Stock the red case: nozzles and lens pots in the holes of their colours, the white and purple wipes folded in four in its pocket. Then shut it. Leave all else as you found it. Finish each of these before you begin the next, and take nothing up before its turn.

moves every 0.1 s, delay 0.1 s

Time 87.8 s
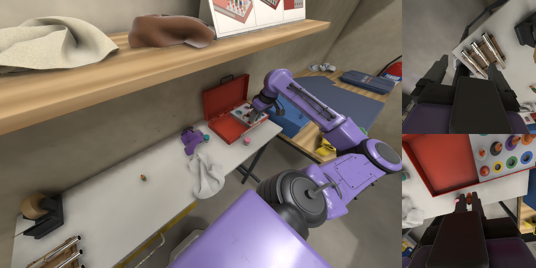C549 R562612374491599513585501552016e610579298 L382610221500600500520500598094e395585143 E462548

R529503550501501500500
R523516539
R515528525
R508531512501501499500
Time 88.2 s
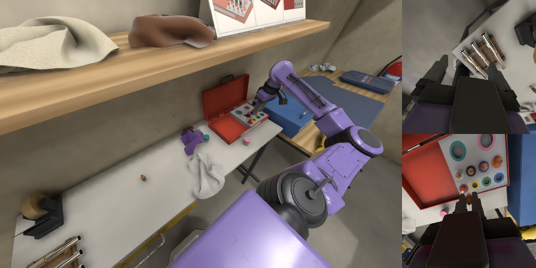C549 R572613391491599512586502552016e606577308 L382610221500600500520500598094e395585143 E462548

R503526504
R501515501
hold
R500501500
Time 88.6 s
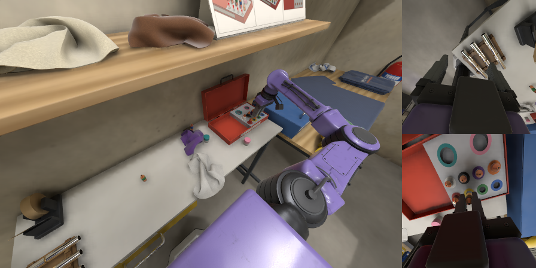C549 R574622394492599513586501551016e605577308 L382610221500600500520500598094e395585143 E462548

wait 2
R500501500
R499503499
R499504499
R499504499
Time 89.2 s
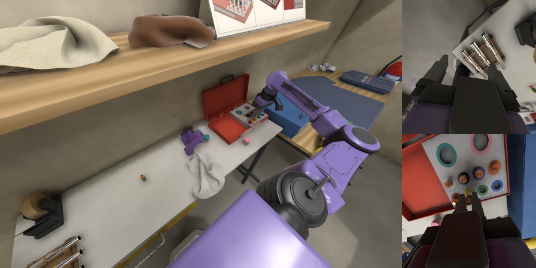C549 R574623394492599513586501551016e605577308 L382610221500600500520500598094e395585143 E462548

R500503500
R500503500
R500504500
R500505500
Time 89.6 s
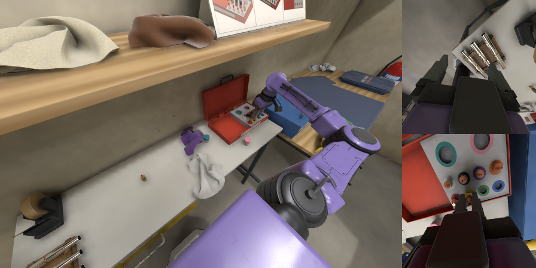C549 R574625394492599513586501551016e605577308 L382610221500600500520500598094e395585143 E462548

R500506500
R500506500
R500506500
R500505500
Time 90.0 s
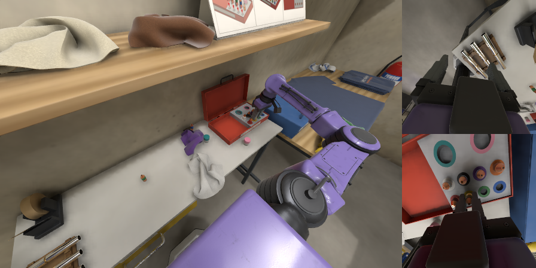C549 R574627394492599513586501551016e605578308 L382610221500600500520500598094e395585143 E462548

R500505500
R500505500
R500505500
hold
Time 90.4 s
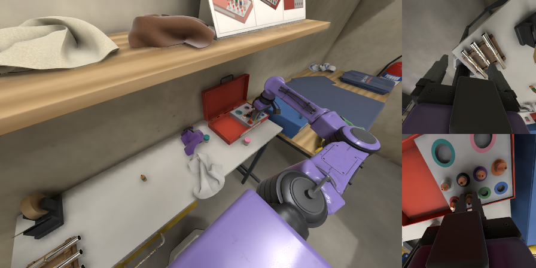C549 R574629394492599513586501551016e605578308 L382610221500600500520500598094e395585143 E462548

hold
R500500500
hold
R500500500500500500500
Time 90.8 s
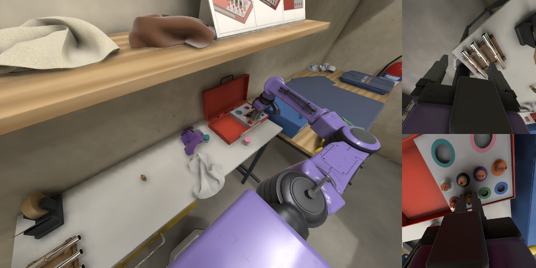C549 R574629395492599513586500551016e606578308 L382610221500600500520500598094e395585143 E462548

hold
hold
hold
hold
R500500500500500500514
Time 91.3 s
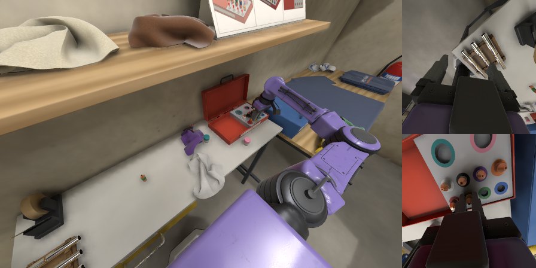C549 R574629394492599513586500551016e606578308 L382610221500600500520500598094e395585143 E462548

R500500500500500500508
hold
hold
hold
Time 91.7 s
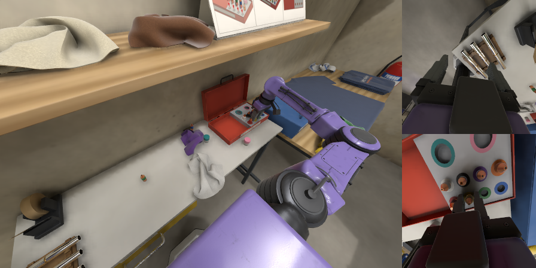C549 R574629394492599513586500551024e605578308 L382610221500600500520500598094e395585143 E462548

R500496500
R500491500
R500484500
R500477500
R500470500
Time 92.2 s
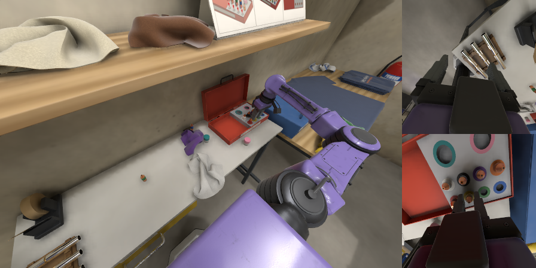C549 R574626394492599513586500551024e605578308 L382610221500600500520500598094e395585143 E462548

R499467500
R500476500
hold
R500498500
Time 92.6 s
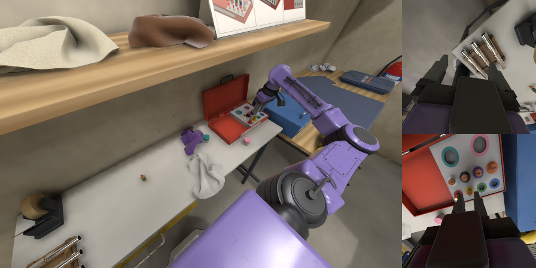C549 R574616394492599514586500551024e605577309 L382610221500600500520500598094e395585143 E462548

R500500500
hold
R498500499500500500505
R489499494500499500500
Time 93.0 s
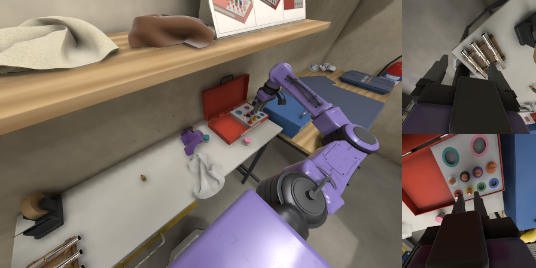C549 R574615394492599513586500551024e605577309 L382610221500600500520500598094e395585143 E462548

R478497488
R464495481500497500500
R454494476501497500505
R447493472501496500500
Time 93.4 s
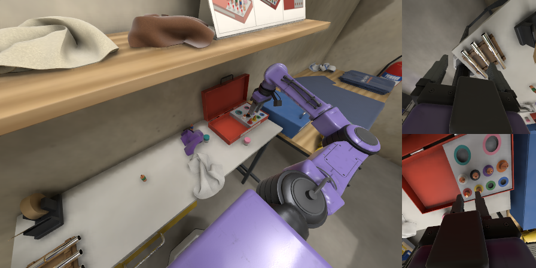C549 R565614390492599514585500553034e605577308 L382610221500600500520500598094e395585143 E462548

R445493471500496501504
R445494470500496501500
R446495470500496501500
R446496468500496501500
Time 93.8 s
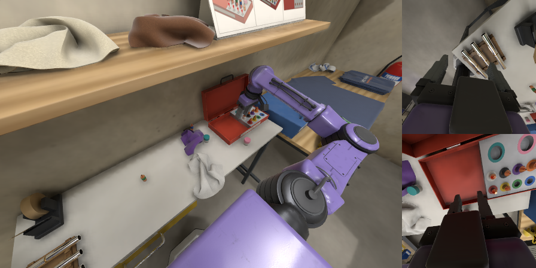C549 R546612379491599514583500556038e605576309 L382610221500600500520500598094e395585143 E462548

R447497467500496501500
R447498466500496501500
R448499466500496501505
R448499465500496501500
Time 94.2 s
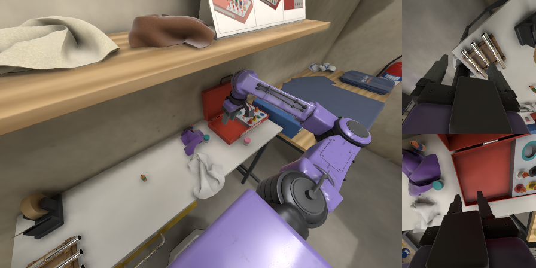C549 R527611367490598515580499560038e602575313 L382610221500600500520500598094e395585143 E462548

R449500465500496501500
R449500464500496501497
R450501464501496501500
R450501464501496501500
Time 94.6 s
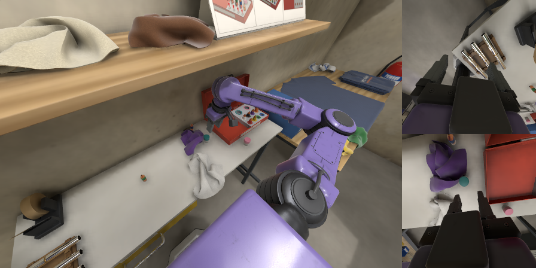C549 R509611355488598515577500564040e595572321 L382610221500600500520500598094e395585143 E462548

R450501464501495501500
R449500464500495502500e462491527
R449500464500495502500
R449501464500496502500
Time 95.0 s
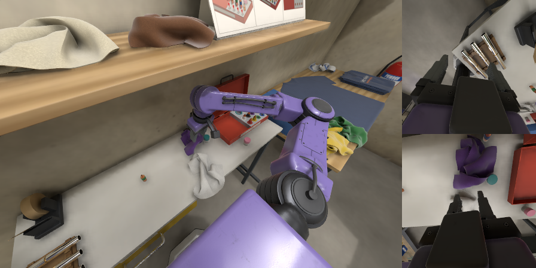C549 R491611342487598515573500568040e584569330 L382610221500600500520500598094e395585143 E462548

R449501464501496501500
R449501464501496501500
R449501464501495501500e443490516
R449504465500496501500e441493512
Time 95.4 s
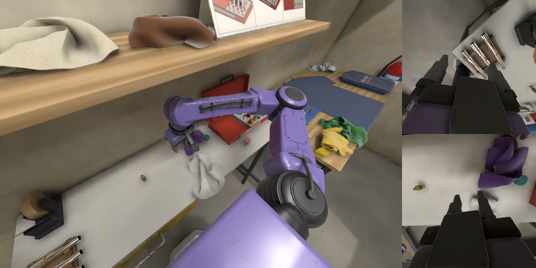C549 R473612328485598515570499572040e566564338 L382611221500600500520500598094e395585143 E462548

R449506465500496501500e440496508
R449510467500496501500e439496503
R449512467500496501500e441498499
R452513469500497501500e445502496
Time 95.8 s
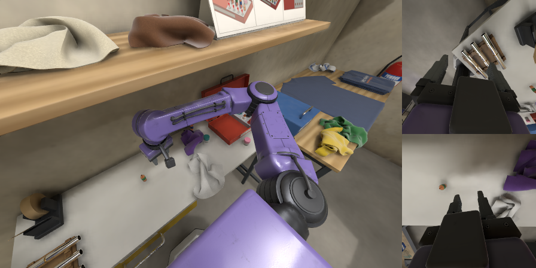C549 R455614316484598515566499575040e544561341 L382610221500600500520500598094e395585143 E462548

R457513473500497501500e450505493
R467510479
R476507486
R487504493
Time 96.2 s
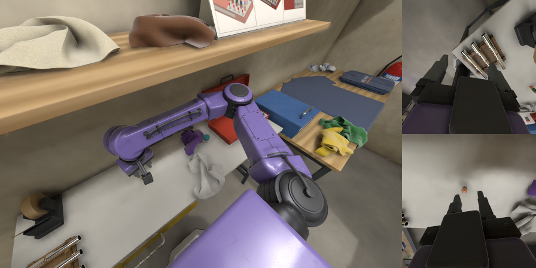C549 R441618306484598514564499577040e525562339 L382610221500600500520500598094e395585143 E462548

R494502497500499501500
hold
hold
hold
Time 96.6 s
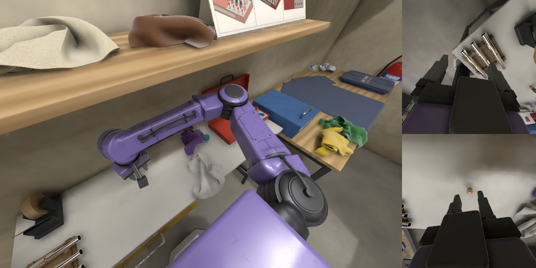C549 R439619305483598514563500578040e521562338 L382610221500600500520500598094e395585143 E462548

hold
R500505502500500501497
R499511503500500501493
R498519504e500513502
R497523504e497516501
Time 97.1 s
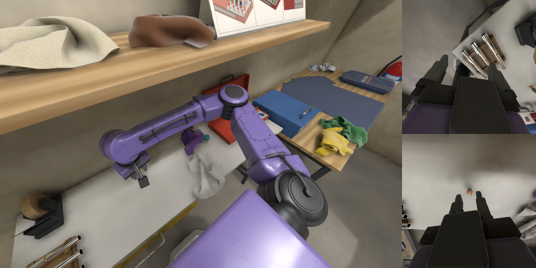C549 R439621305482597514563500578033e522563338 L382610221500600500520500598094e395585143 E462548

R497525502e497517501
R498524501500501500497e498515501
R500519500500501500507
R501514500
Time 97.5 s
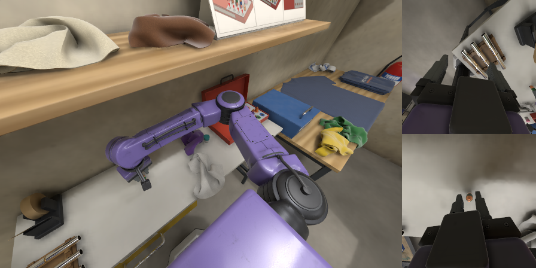C549 R438629306482597514563500577030e521569339 L382610221500600500520500598094e395585143 E462548

hold
R500503500
hold
R500500500500499500470
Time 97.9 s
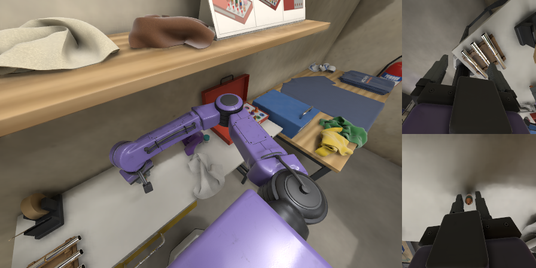C549 R438633306482597514564500577030e521571339 L382611221500600500520500598094e395586143 E462548

hold
hold
hold
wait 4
R501488498
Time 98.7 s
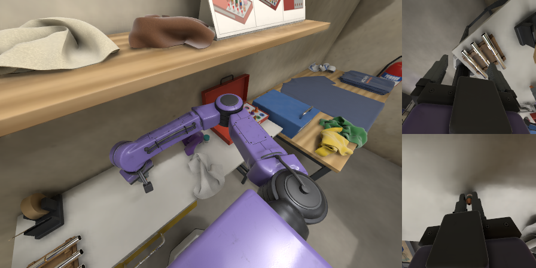C549 R438633306482597514563500578016e521571339 L382611221500600500520500598094e395586143 E462548

R503475497
R508458496e508475500
R514450498500501500500e513473500
R526455508e527478503
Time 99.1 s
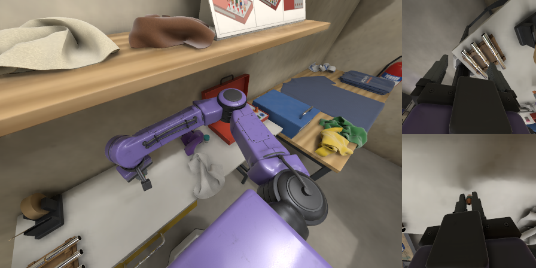C549 R439623305482597514563500578016e522566339 L382611221500600500520500598094e396585143 E462548

R537468520500503500500e542486506
R546483531500503499500e555497508
R550493536500504499500e559502505
R551498537500503499500e563508502
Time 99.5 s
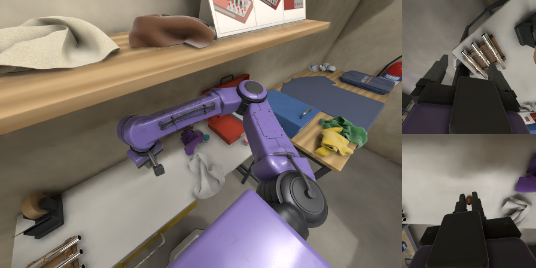C549 R452612313482597515565501576016e535560341 L382610221500600500520500598094e395585143 E462548

R551499538500503499500e563510497
R551499538500503499500e562511492
R552499538500504499500e561512487
R552499538500504499500
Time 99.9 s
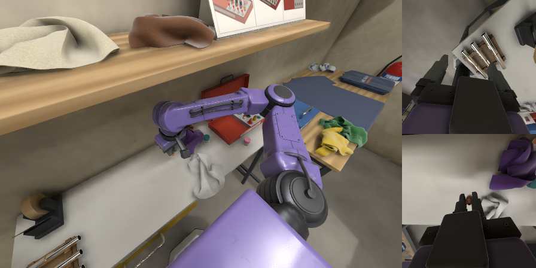C549 R470612326482597515568501573016e557564340 L382610221500600500520500598094e395585143 E462548

R552499538500504499500
R551499538500503499500
R551499537500503499500
R551499537500503499500
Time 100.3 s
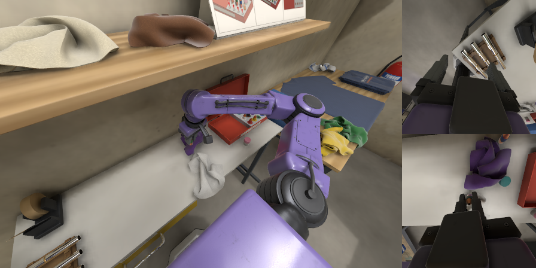C549 R488611340483597516571501570016e578567333 L382610221500600500520500598094e395585143 E462548

R552499537500504499500
R553500537500504499500
R553500536500504499500
R554500534500504500500
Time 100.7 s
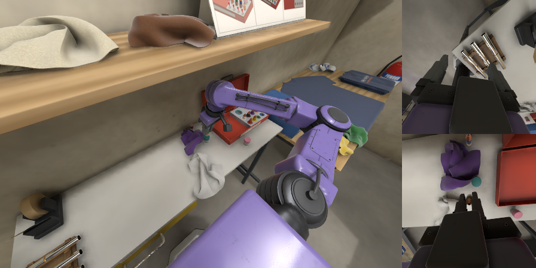C549 R506610353484597516574501567016e593571323 L382610221500600500520500598094e395585143 E462548

R554500533500504500500
R554501533500504500500e522506474
R554501533501504499500
R554501533501504499500
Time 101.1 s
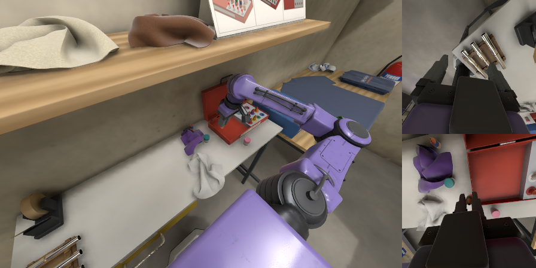C549 R525611365484597517577501564016e602575313 L382610221500600500520500598094e395586143 E462548

R554500532501504499500
R554500532500504499500
R554500532500504499500
R554500533500504500500
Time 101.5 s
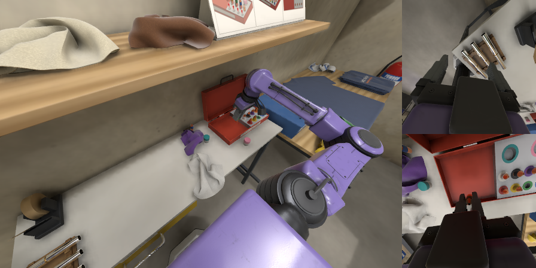C549 R544611377486597518580501560016e606577307 L382611221500600500520500598094e395586143 E462548

R554500533501504500500
R554500533501504500500
R553501532501504499500
R553501532500504499500
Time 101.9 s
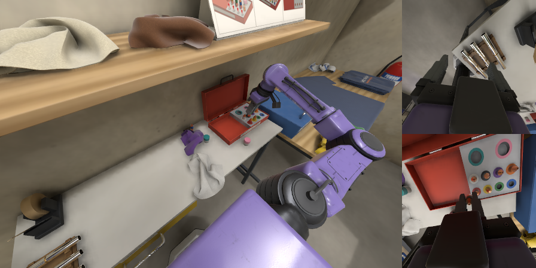C549 R563611389486597518583501556016e607578305 L382611221500600500520500598094e395586143 E462548

R551504531500504499500
R540516525
R526529517501502499500
R512532508
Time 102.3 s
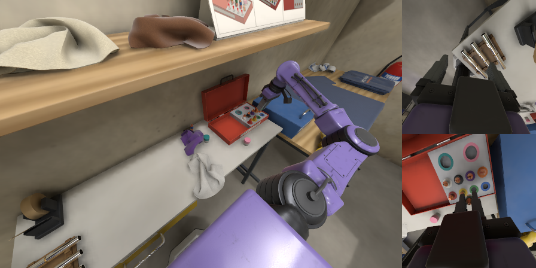C549 R580615399487597518585501553016e605577308 L382611221500600500520500598094e395586143 E462548

R504526503501501500500
R499515500
R499507500
hold
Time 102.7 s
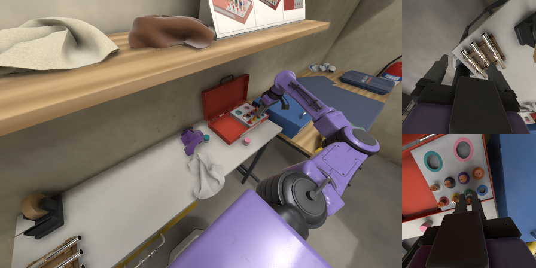C549 R582623400488597519585500552016e605578308 L382611221500600500520500598094e395586143 E462548

R500500500
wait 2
R499500500
R498502501
R497503502
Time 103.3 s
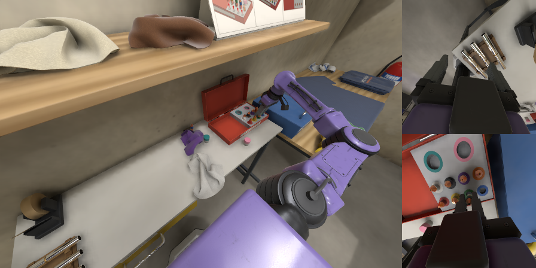C549 R581623400488597519585500552016e605578308 L382611221500600500520500598094e395586143 E462548

R498503502
R499503501
R500503500
R500503500
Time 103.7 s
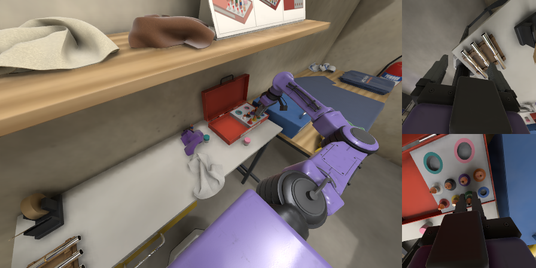C549 R581625401488597519585500552016e605578308 L382611221500600500520500598094e395585143 E462548

R500504500
R500505500
R500506500
R500506499
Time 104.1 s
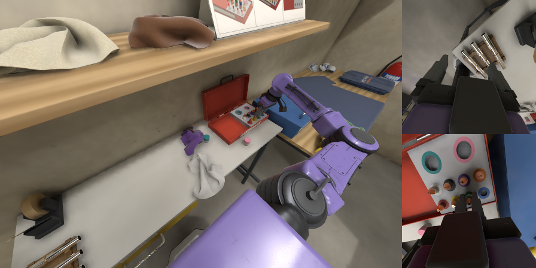C549 R581626401488597519585500552016e605578308 L382611221500600500520500598094e395585143 E462548

R500505499
R500505499
R500505500
R500505500
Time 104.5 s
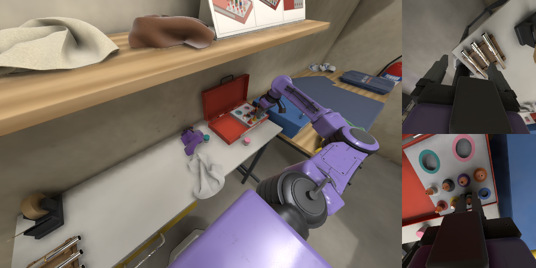C549 R581628400488597519585500552016e605578308 L382611221500600500520500598094e395586143 E462548

hold
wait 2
R500501500
R500500500500500500515
R500500500500500500508
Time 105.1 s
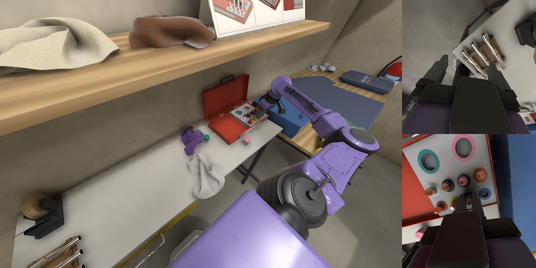C549 R581629401488597520585500552016e605578308 L382611221500600500520500598094e395586143 E462548

hold
hold
R500499499
R500496499
R500491500
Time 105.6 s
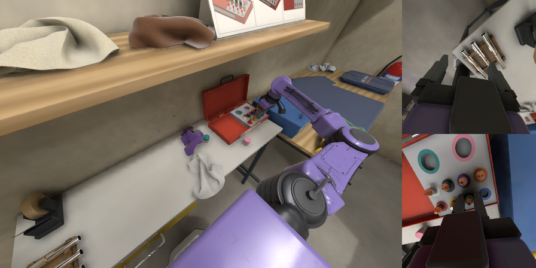C549 R581629401488597519585500552024e605578308 L382611221500600500520500598094e395586143 E462548

R500483500
R499477500
R499470500
R499468500
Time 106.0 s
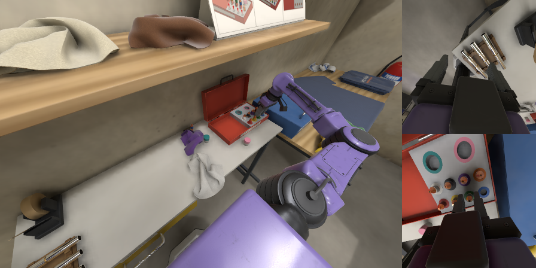C549 R581624400488597520585500552024e605578308 L382611221500600500520500598094e395586143 E462548

R500476500
R500488500
hold
hold
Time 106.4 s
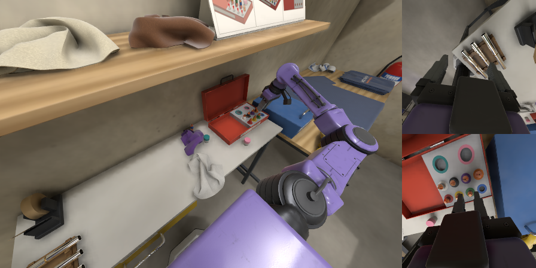C549 R581615400488597520585500552024e605577309 L382611221500600500520500598094e395586143 E462548

hold
R489499494
R477498487501500500505
R462496479502501501500
